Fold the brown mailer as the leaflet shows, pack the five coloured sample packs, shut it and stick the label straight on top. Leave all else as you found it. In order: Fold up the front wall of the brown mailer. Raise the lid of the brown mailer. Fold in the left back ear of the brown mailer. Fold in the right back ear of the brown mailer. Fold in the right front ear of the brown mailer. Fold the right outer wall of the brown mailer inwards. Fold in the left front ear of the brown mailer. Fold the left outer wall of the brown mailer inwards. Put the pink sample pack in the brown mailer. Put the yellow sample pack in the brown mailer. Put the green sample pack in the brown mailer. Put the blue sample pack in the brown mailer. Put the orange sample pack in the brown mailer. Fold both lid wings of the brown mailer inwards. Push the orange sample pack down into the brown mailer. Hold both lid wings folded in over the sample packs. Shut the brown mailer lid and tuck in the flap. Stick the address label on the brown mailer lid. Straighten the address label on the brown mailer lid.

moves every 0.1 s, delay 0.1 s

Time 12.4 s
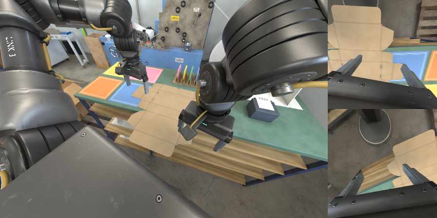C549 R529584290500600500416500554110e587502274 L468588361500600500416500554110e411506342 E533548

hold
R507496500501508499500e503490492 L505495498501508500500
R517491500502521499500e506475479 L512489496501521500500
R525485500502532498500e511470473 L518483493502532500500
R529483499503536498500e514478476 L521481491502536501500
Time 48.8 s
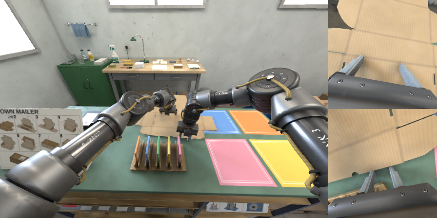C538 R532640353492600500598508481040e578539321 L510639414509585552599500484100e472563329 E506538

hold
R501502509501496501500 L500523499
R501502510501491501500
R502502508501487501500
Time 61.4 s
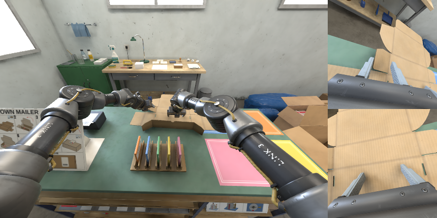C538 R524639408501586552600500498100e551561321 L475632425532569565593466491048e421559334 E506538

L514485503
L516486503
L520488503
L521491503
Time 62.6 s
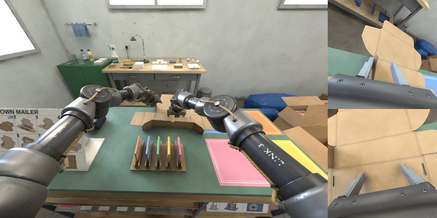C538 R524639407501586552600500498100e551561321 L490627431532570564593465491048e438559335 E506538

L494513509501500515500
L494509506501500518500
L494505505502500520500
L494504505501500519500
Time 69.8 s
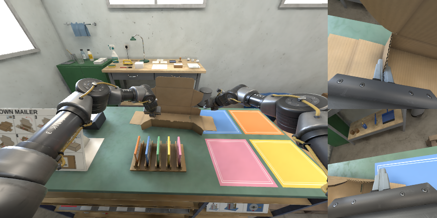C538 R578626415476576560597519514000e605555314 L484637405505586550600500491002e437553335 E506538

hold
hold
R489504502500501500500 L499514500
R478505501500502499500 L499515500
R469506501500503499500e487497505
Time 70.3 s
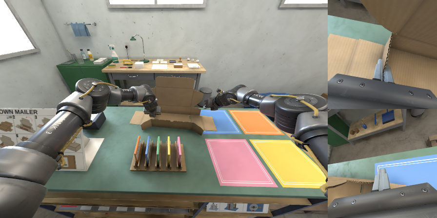C538 R577626415476576560597519514000e604555314 L484637405505586550600500491002e437553335 E506538

R471505499499504499500e489495505
R480506489495505500500e496492501
R489507476490506501500e502489499
R491506469487508500500
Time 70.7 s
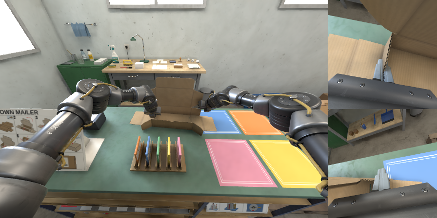C538 R567627413480577560598519509000e601554316 L484638405505586551600500491002e438553335 E506538

R485504468486510498500 L499514500
R474504472487511497500
R465503477489512497500
R460502488494513497500
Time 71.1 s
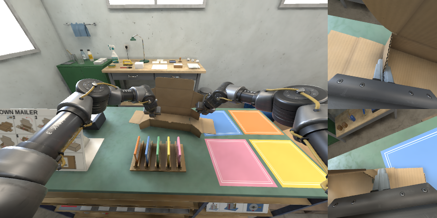C538 R562628401488586549598518494000e599549316 L484638405505586550600500491002e437553335 E506538

R459502497498514496500
R460502507501513496500
R462503514502511495500
R468503522505506496500
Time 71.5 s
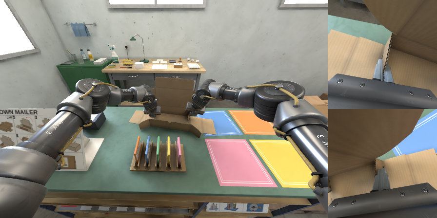C538 R548628397500588547596513476000e584548320 L484638405505586550600499491002e437553335 E506538

R474502527506503497500
R484502527506500499500
R490502522504500500500
R496503514
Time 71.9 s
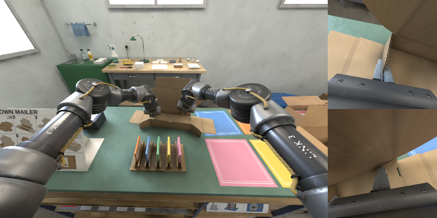C538 R538628405506585552595510471000e567552322 L484638405505586550600500491002e438553335 E506538

R498502508
hold
hold
hold
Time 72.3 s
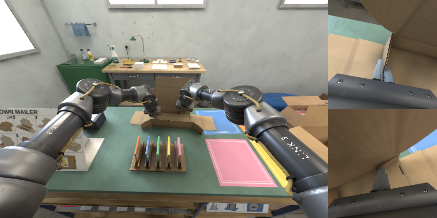C538 R537628408506584554595511472000e564553322 L484638405504587550600500492002e438553335 E506538

R495494485494498500500
R493486467488497500500
R502478458485496500500
R518479459484496500500
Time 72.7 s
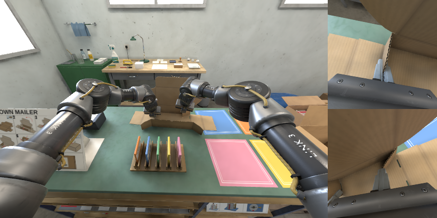C538 R536624400505588547596509473000e567549321 L484638405504587550600500492002e438553335 E506538

R533484465484496500500e533473494
R541490468483496500500e534478492
R545496470483495500500e533487493
R542499469484495500500e532492493
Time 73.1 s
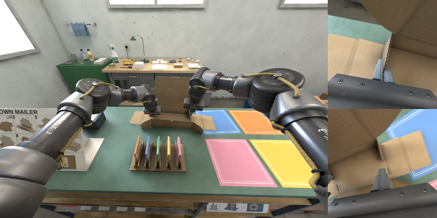C538 R547618386503596529597504477000e578539319 L484638405504587550600500492002e438553335 E506538

R525502462485495501500e525489493
R506503454486495501500e519485492
R491502449487494501500e512482493
R487506450488494500500e508486494
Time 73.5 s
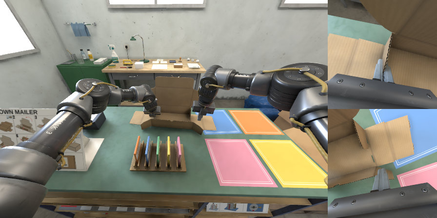C538 R555618371501599511599501484000e589535316 L483638405504587550600500492002e437553335 E506538

R489520464492496500500e505501499
R495535481497498500500e504515503
R506532501500499500500
R516518514502499500500
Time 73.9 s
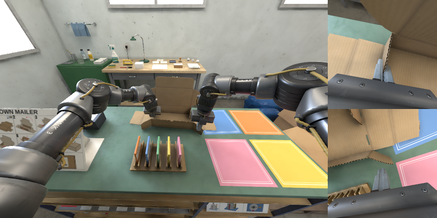C538 R552626358501600504599500488000e592534315 L484638405504587550600500492002e438553335 E506538

R522506521502500500500e508508499
R522504523503500500500e506508500
R518503532505500499500
R512502541508500499500
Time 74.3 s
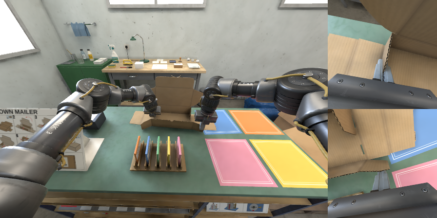C538 R560628365501600507599500489000e595538316 L484638405504587550600500492002e438553335 E506538

R499501545509500499500
R487502544509500499500
R473502539509500498500
R465502531508500498500
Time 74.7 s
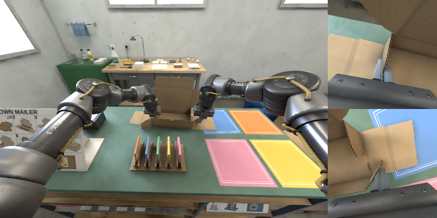C538 R558628381502598518599500489000e588540318 L483638405504587550600500492002e438553335 E506538

R460501520
R461501509
R464502498497500501500
R467502491493500501500
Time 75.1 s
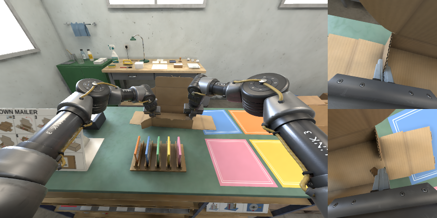C538 R545628386503597524599499489000e574543320 L483638405504587550600500492002e438553335 E506538

R473502486490500501500
R479502484490500501500
R487502486492500501500
R493502490494500501500
